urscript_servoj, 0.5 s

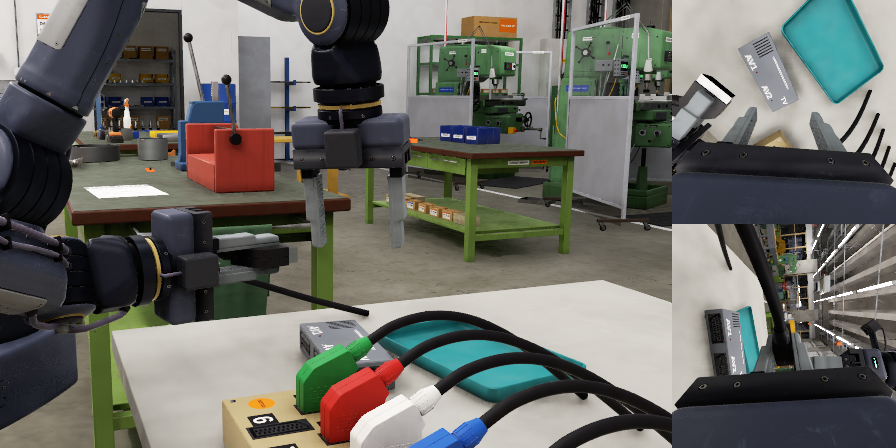R joints -8 86 50 111 -18 -53 27, 357 302 934, 40 92 0, 0 0 100, 19. L joints 10 19 8 94 -32 68 -64, 463 319 964, 2 11 -99, 96 28 5, 72. Torso joints 459. Camera 845 -349 1105, -51 84 -17, 85 52 0
servoj([-0.1428, 1.5010, 0.8669, 1.9325, -0.3178, -0.9246, 0.4706]) # right
rq_move(211) # right
servoj([0.1772, 0.3352, 0.1456, 1.6407, -0.5552, 1.1871, -1.1119]) # left
rq_move(89) # left
set_torso([0.459])

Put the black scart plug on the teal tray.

rq_move(255) # right
servoj([0.1415, 0.1560, 0.2096, 1.7918, -0.6086, 1.2423, -1.3777]) # left
